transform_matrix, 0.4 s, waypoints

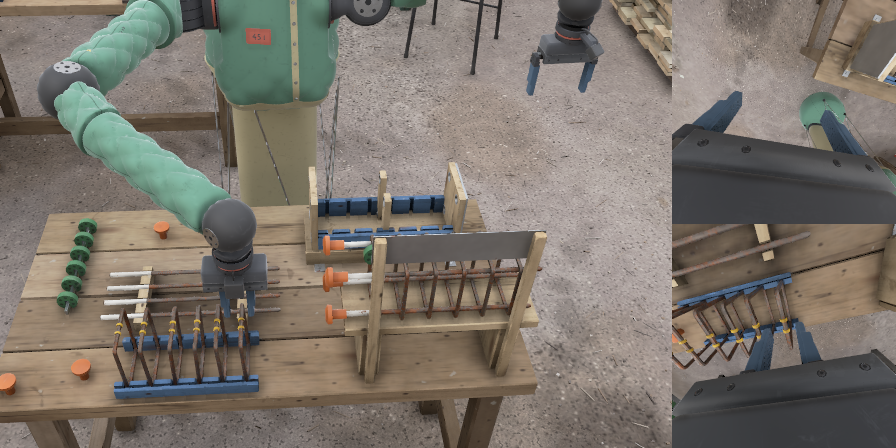R 981 -120 165, 0 0 -100, 5 100 0, 32. L 556 606 329, 0 0 -100, 0 -100 0, 110. Base. Camera 1837 -66 1154, -73 10 -68, 13 99 2
right matrix: -0.999 0.053 0.002 0.981 0.053 0.999 -0.002 -0.120 -0.002 -0.002 -1.000 0.165; gripper: 0.032
left matrix: 1.000 -0.001 -0.002 0.556 -0.001 -1.000 -0.002 0.606 -0.002 0.002 -1.000 0.329; gripper: 0.110
base: 0.000 0.000 0.000

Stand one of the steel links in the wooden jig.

right matrix: -0.999 0.053 0.003 0.985 0.053 0.998 0.022 -0.120 -0.002 0.022 -1.000 0.126
left matrix: 1.000 -0.001 -0.002 0.556 -0.001 -1.000 -0.001 0.606 -0.002 0.001 -1.000 0.330
